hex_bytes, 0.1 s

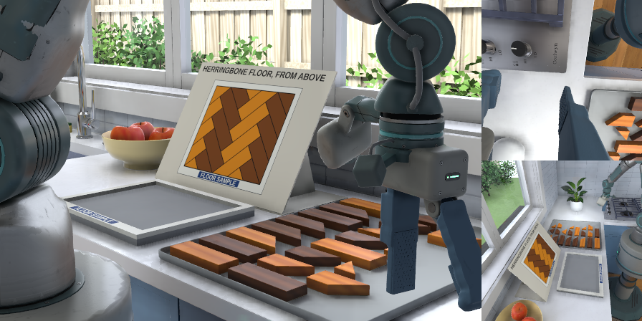R 169 277 716, 0 100 0, -48 0 88, 90. Base. Camera 379, 0 20 98, 100 1 0

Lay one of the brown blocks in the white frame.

808803846800800800000800800800
